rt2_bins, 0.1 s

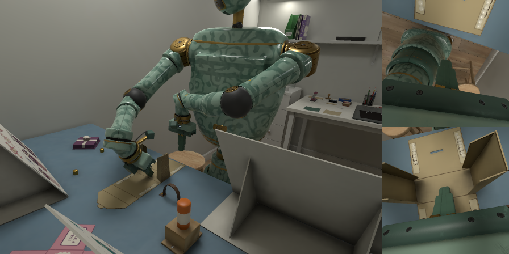R 425 -141 17, -58 4 -81, 4 100 2, 0. L 214 -143 33, 0 -1 -100, -4 -100 1, 0. Base. Camera 954 333 454, -81 -47 -34, -52 85 4

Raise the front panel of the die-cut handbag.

0 122 127 128 128 128 128 255 128 128 128 128 128 128 254 128 128 128
